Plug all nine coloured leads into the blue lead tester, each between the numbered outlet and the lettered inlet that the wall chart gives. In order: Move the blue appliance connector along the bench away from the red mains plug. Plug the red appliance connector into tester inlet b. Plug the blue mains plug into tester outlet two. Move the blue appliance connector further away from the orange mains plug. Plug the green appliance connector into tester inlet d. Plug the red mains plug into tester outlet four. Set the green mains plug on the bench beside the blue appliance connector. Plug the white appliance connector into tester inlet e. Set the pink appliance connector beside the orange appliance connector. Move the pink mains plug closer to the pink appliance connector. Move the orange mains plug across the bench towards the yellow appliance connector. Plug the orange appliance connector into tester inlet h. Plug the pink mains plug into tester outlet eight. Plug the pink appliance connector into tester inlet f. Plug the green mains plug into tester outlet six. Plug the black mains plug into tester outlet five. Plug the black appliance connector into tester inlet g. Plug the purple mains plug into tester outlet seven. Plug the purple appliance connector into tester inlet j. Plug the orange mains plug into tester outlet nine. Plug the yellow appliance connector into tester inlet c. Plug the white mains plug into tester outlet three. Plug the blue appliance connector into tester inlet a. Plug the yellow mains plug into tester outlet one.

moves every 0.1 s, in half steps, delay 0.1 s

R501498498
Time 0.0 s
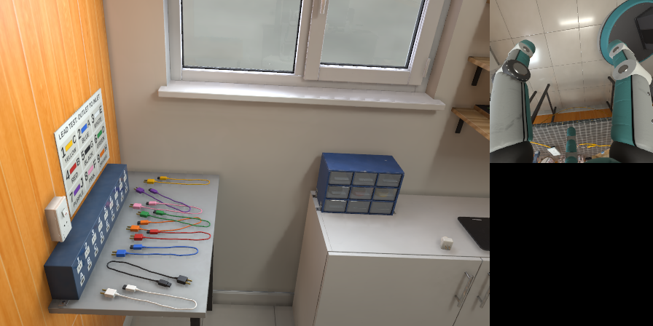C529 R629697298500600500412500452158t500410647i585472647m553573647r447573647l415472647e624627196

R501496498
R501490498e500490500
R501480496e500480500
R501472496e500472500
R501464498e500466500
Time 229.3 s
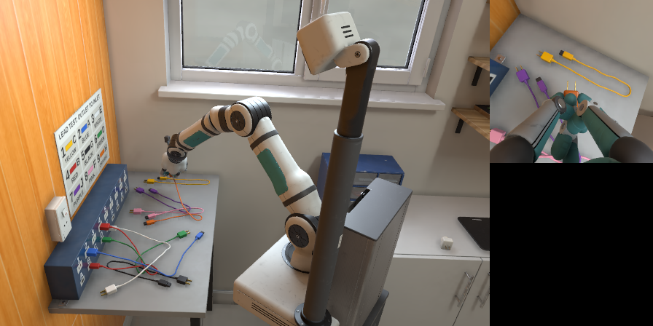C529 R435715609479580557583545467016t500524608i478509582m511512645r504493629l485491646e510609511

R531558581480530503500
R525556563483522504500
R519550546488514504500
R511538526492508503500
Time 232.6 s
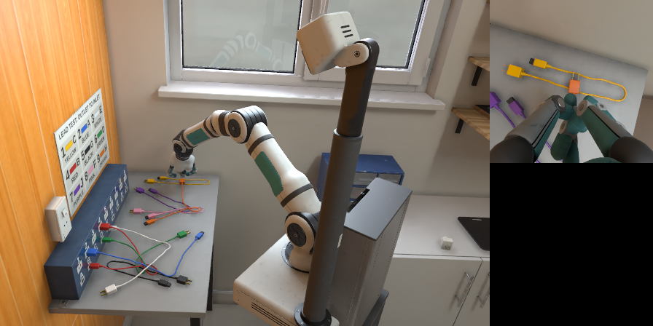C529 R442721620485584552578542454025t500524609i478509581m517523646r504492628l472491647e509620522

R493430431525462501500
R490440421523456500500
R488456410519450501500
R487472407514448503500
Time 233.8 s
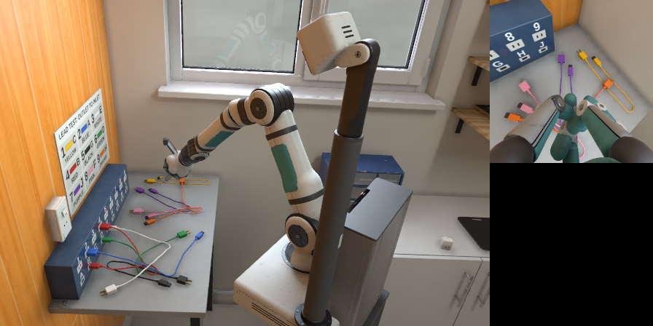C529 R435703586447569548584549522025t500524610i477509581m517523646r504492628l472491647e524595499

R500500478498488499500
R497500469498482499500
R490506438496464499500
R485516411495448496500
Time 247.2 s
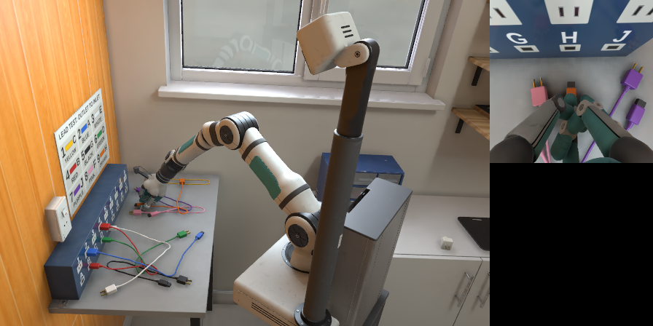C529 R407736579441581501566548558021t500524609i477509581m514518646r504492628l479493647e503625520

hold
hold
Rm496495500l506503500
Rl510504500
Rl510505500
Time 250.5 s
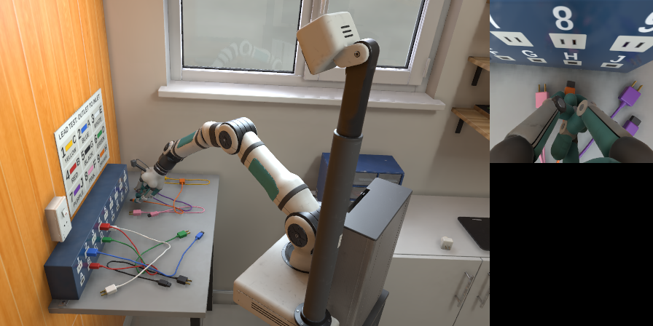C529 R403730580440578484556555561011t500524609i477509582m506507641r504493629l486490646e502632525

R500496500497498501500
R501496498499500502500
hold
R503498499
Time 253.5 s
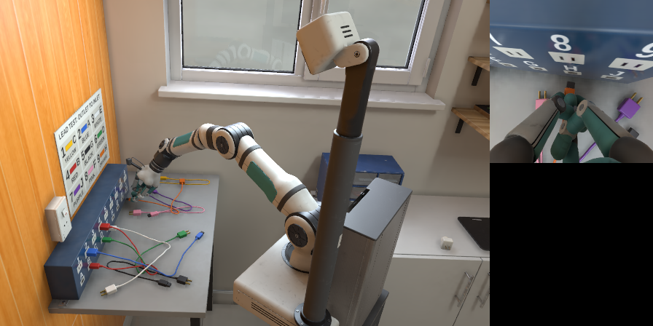C529 R400729581441579482555556563011t500524608i478509582m505508641r504493629l485491647e500636525

R493496502498498495500
R491496501500498496500
R494496500499498497500
R492496499
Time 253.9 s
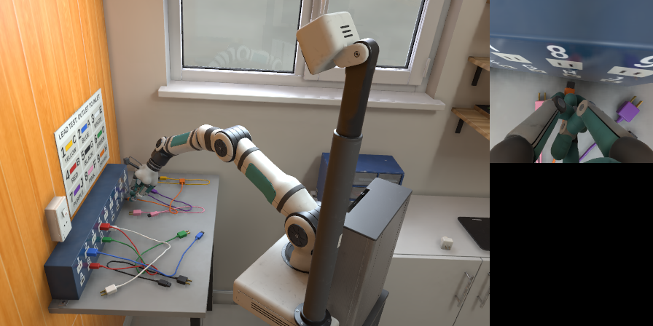C529 R398729581444580480556554563011t500524608i477509582m505508641r504493629l485491647e499638526

R492498499
hold
hold
hold
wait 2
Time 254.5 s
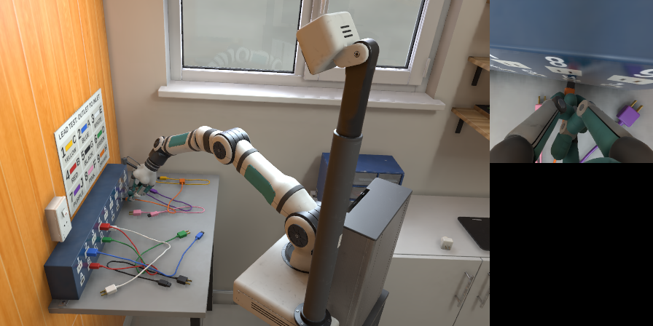C529 R396729581444580479556555563011t500524609i477509582m505508641r504493629l485491647e498640526

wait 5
R498498499
R494498500
R492498499
R494498500
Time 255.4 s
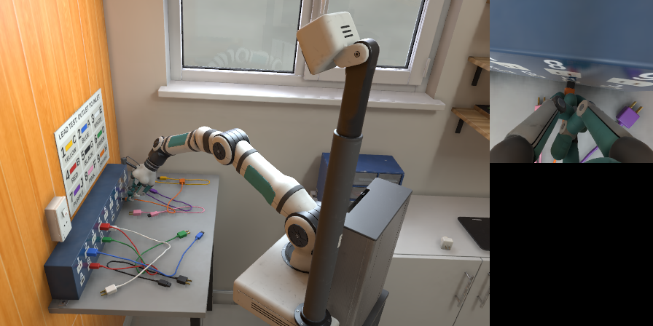C529 R395729581444580479556555563011t500524609i477509582m504508641r504493629l485491647e497641526

R494496500
hold
hold
hold
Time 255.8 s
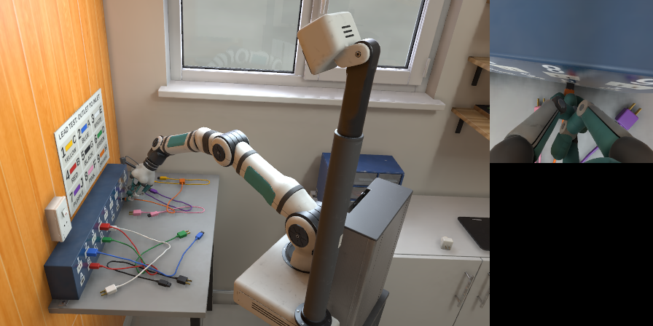C529 R395729581444581479556555563011t500524608i478509582m503509641r504493629l484492647e497643526

R507500498
R516500498
R524498499
R526494499
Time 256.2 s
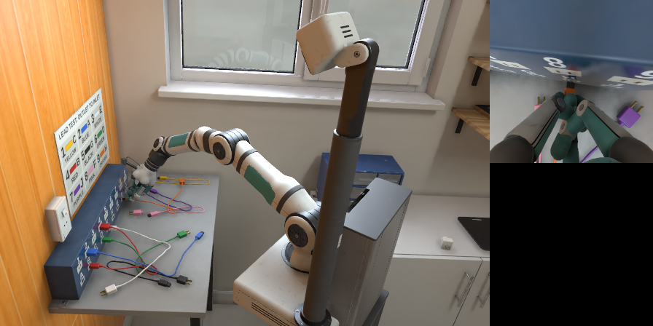C529 R397729581444580479556555563011t500524609i477509581m504508641r504492629l485491647e498641526

R520496499
hold
hold
hold
R501496496511500500500
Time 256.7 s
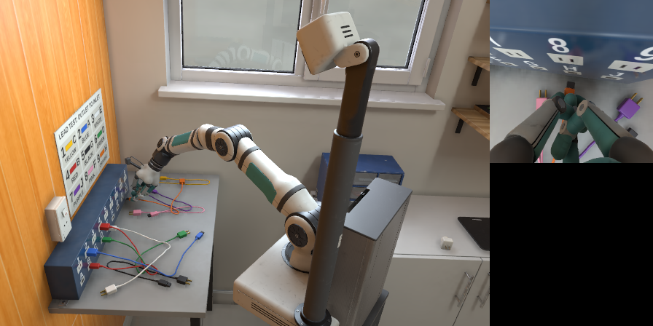C529 R400729581444580479556555563011t500524608i477509582m504508641r504493629l485491647e499638526

R500496496523500500500
R500494494527498502500
R502496494525498501500
R501496496525500501500
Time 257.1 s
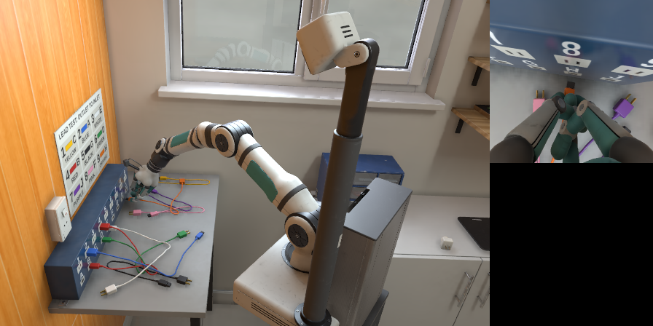C529 R399729580444582490555546570011t500524608i478509582m504508641r504493629l485491647e500632522

R500496496525500501500
R501496496526498504500
R502496494525498503500
R501496496514500501500
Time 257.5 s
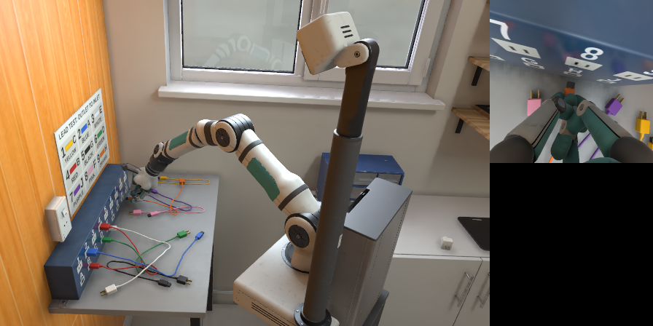C529 R399728580443582506554532578011t500524609i477509582m504508641r504493629l485491647e500625517

hold
hold
hold
R493498497504500500500
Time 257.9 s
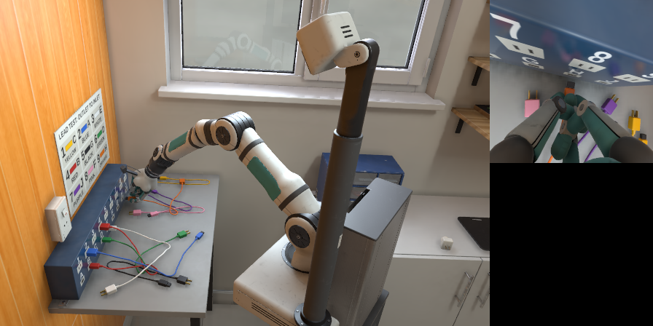C529 R399728580442581511553527580011t500524608i478509582m504508641r504493629l485491647e500623516

R482498497508498501500
R482500497
R489500500502500501500
R494496500
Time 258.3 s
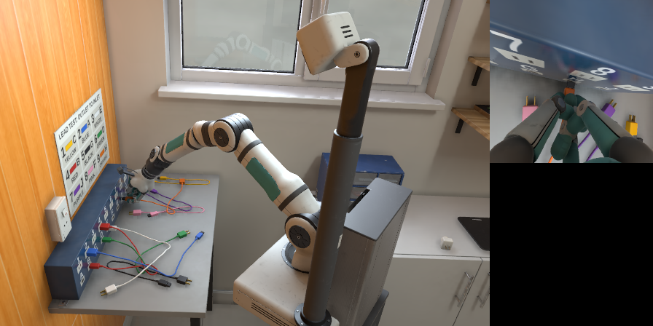C529 R396729579442580513553524581011t500524609i477509581m504508641r504493629l485491647e498624515

R496496500
R493498502
R489498500
R487498499
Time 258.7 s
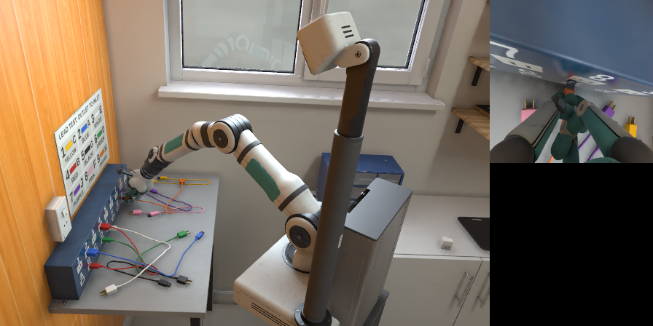C529 R395728580442580514553524581011t500524608i478509582m503508641r504493629l484491647e498625515

R487498499
R489498500
hold
hold
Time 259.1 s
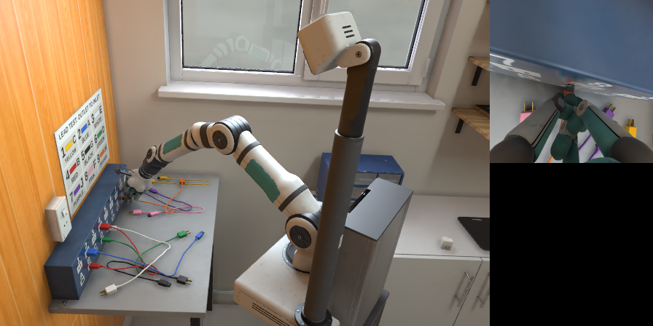C529 R393728580442581514553524581012t500524609i477509582m501510640r504493629l483492647e497626515

Rm507508500l493498500
Rl490497500
Rm508507499l489497499
Rm508509501l493498501
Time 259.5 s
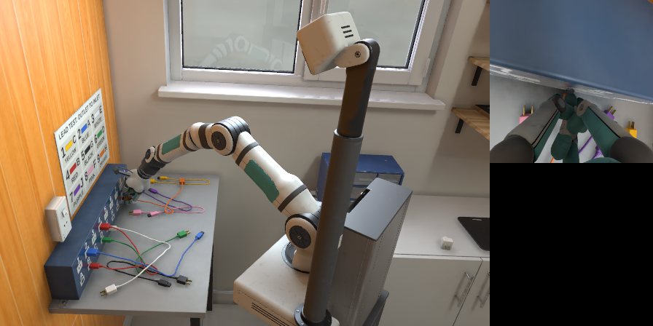C529 R392729580442580514553524581016t500524609i477509582m506515640r504493629l477491647e497627515

Rm507507505l500501501
Rm504503506l504502501
Rm502499504l504503500
R503498499m501498502l503502499
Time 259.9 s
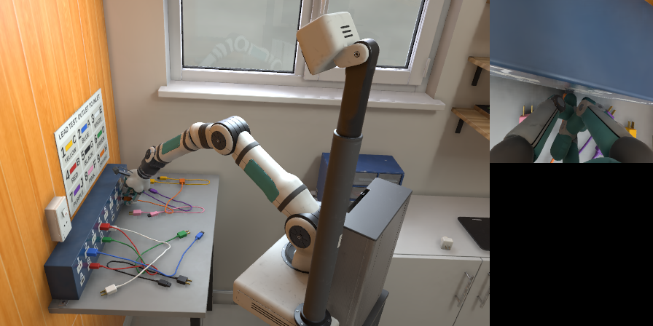C529 R392728580442580514553524581023t500524610i477509581m514522644r504492628l475491647e497626515

hold
Rm500499501
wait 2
R513500501490508498500
R522502500477514498500
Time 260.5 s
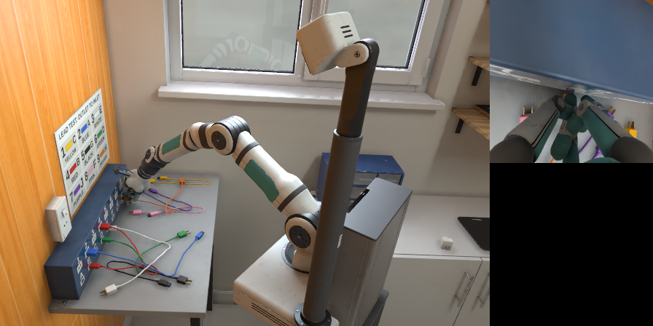C529 R392729579442581513554525581022t500524609i478509581m514520646r504492629l477492647e497626515

R525504501474516496500
R525506501474518496500
R523508500473518498500
R522510498475516499500
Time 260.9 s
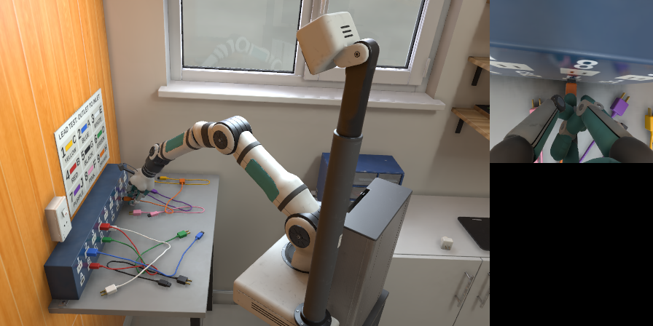C529 R397730579445584505564538566022t500524610i477509581m514520646r504492628l477492647e498627517

R515506499485508501500
R506500500496502500500
hold
hold
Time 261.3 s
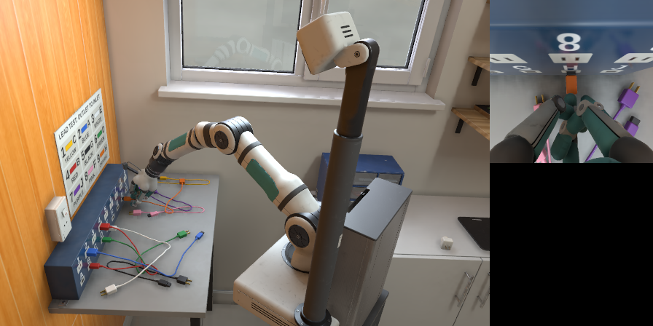C529 R399731579446584500568544559022t500524609i478509581m514520646r504492629l477492647e499628519

Rm494491500l510503500
Rm490486494l517506493
Rm487482488l521507488
Rm488483486l520507486
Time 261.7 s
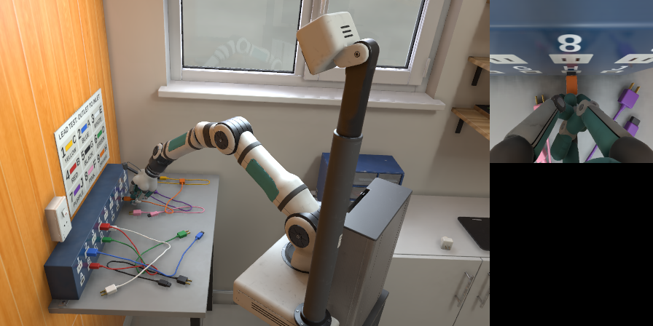C529 R399731579446584500568544559014t500524610i477509581m507510643r504492628l489496643e499628519

Rm489484485l518506485
Rm488485485l518507485
hold
hold
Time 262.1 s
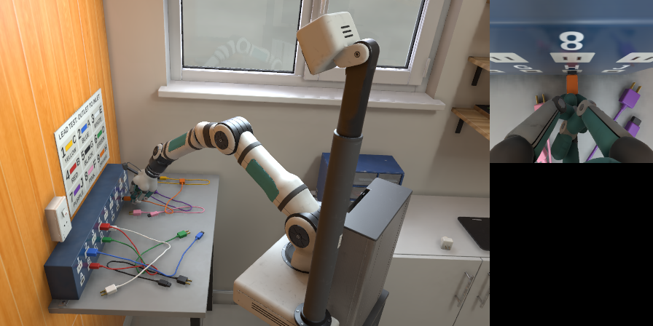C529 R400732579446584499568544559011t500524608i478509582m506506640r504493629l492496640e499628519

hold
R493494502
R487494501
R480492501
R479492498
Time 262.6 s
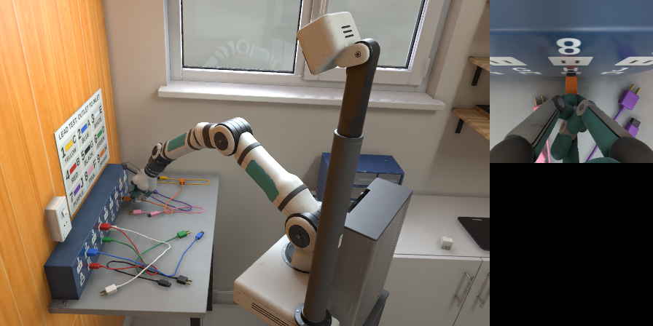C529 R399732579446584499568544559011t500524608i478509582m505507640r504493629l492498640e498629519

R475492499
R470494499
R471496497
R470492499
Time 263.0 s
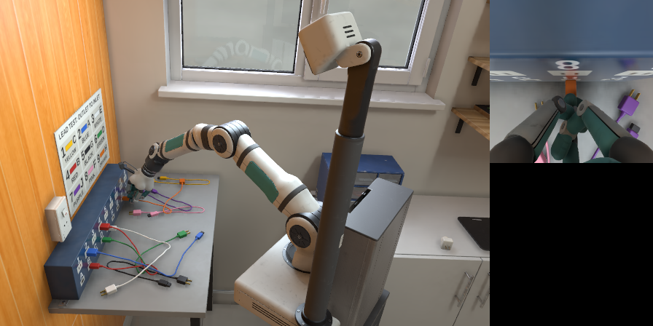C529 R396731579446584499568544559011t500524608i477509582m500509639r504493629l490503639e497632519

R467492498
R462494498
R465496497
R471498497m498483490
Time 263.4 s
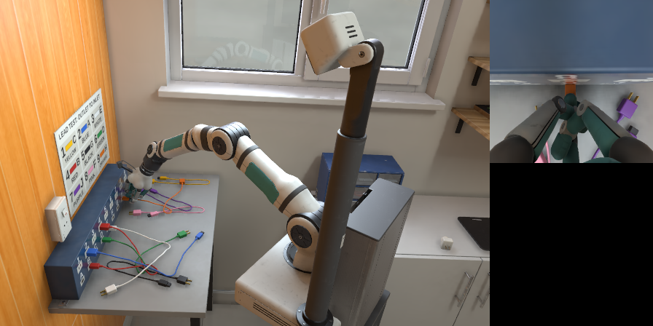C529 R394730579447585499568544558015t500524608i478509582m496513638r504493629l486507639e496633519

R484500498
R498502499
R511502498
R518500498l521500487
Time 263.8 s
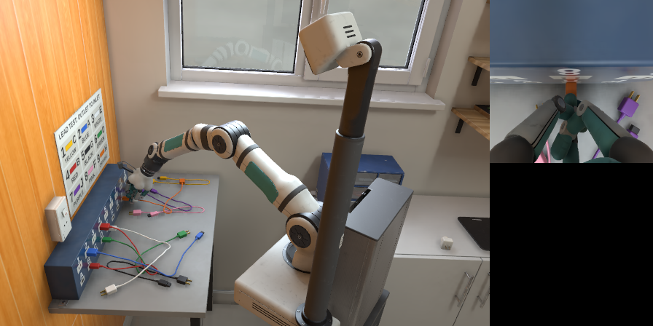C529 R396731579446584500568544559013t500524609i477509581m499510638r504492628l489504639e496632519

R513498499m494486490l518503486
Rm494487490
Rm494486490
Rm495486490
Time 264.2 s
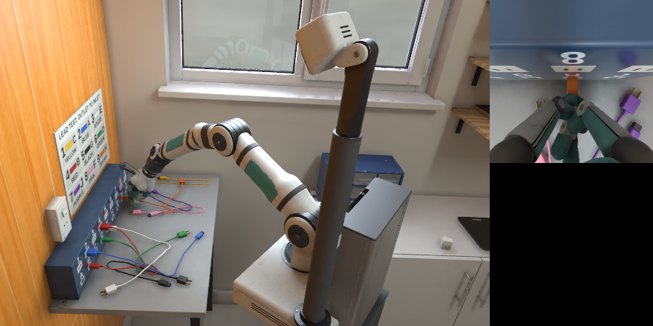C529 R397732579446584500568544559011t500524608i478509581m503507639r504492628l493500639e498630519

hold
Rm496486489
R503498499m496485489
hold
hold
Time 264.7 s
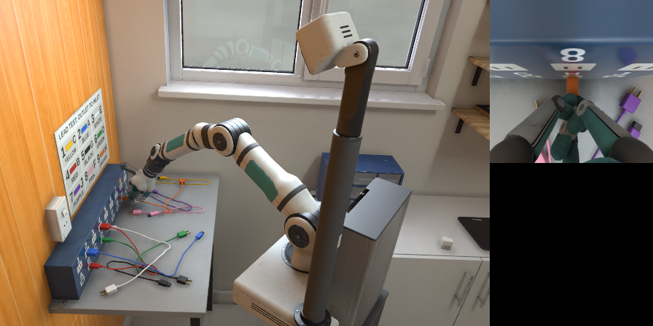C529 R397732579446584500568544559010t500524609i477509581m504505639r504492628l494499638e498629519

Rm496485490
R504496501
Rm506508502l491496508
Rm506509500l483494508
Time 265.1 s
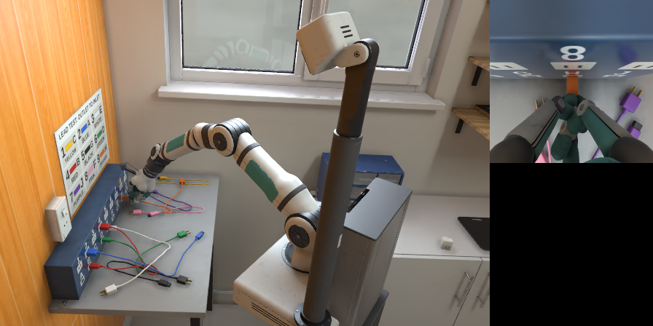C529 R398732579446584500568544559010t500524608i478509581m505504639r504492628l494498638e498629519

R502496501m505509500
Rm505509499l486495504
Rm508512504l494498501
Rm505507506l498499500
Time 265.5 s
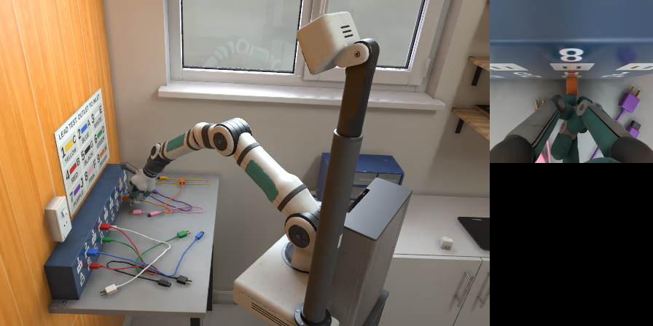C529 R397732579446584500568544559018t500524608i478509582m512516639r504493629l477492647e498629519

Rm501501505l501500500
Rm499499503
Rm499499502
hold
